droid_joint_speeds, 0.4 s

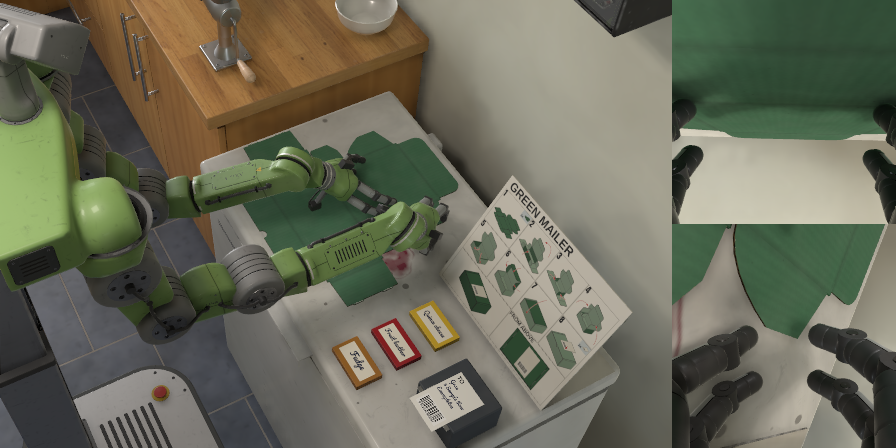R joints 2 16 51 25 44 -68 -21, 747 -122 42, 58 35 -73, 63 38 68, 33, tips 18 -25 147, 18 25 147, -18 25 147, -18 -24 147. L joints -20 14 12 79 0 -67 -48, 696 43 29, 78 0 -63, 0 100 0, 119, tips 18 68 147, 18 -67 147, -18 -68 146, -18 68 146. Torso joints 704. Base. Camera -55 -1093 1623, 31 53 -79, 88 -48 2

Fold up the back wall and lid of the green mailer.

[-0.06, 0.12, -0.19, -0.06, -0.09, 0.19, -0.04, 0.74, 0.000, 0.000, 0.000, 0.000, 0.000, 0.000, 0.000, 0.000, 0.000, 0.000, 0.000, 0.000, 0.00, 0.01, -0.03, -0.04, -0.04, 0.07, 0.00, 0.06, 0.001, -0.003, -0.001, 0.000, 0.000, 0.000, 0.000, 0.000, 0.000, 0.000, 0.000, 0.000, 0.000, 0.000, 0.000, 0.000]
